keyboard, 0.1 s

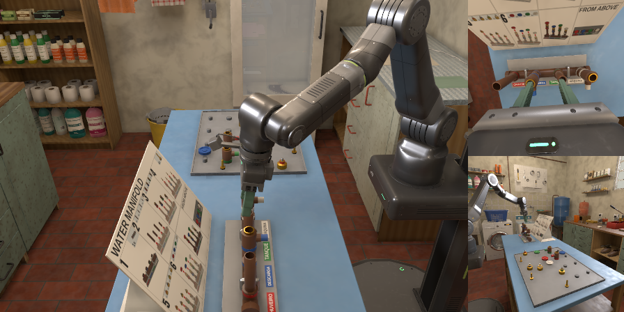R 12 583 745, -15 99 0, -1 0 100, 52. Base. Camera 791, -1 52 85, 100 3 0

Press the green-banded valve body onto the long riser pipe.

> a3 f4 w23
